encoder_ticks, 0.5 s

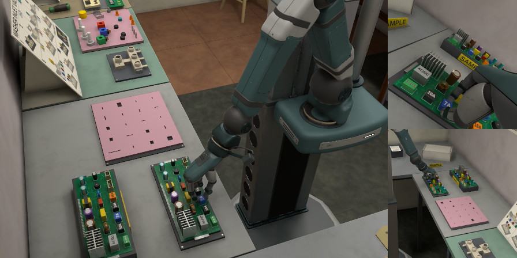R joints 78 17 137 -12 16, 176 -429 34, 17 0 -99, -1 -100 0, 3, tips 15 34 123, 16 58 125, 6 45 62. Torso joints 541. Base. Camera 832 -668 909, -70 24 -67, 32 95 0
2934,2237,3612,1909,2229,3,15,34,123,16,58,125,6,45,62,541,0,0,2048

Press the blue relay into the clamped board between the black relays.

2933,2237,3614,1907,2229,8,15,30,124,16,62,126,6,45,63,541,0,0,2048
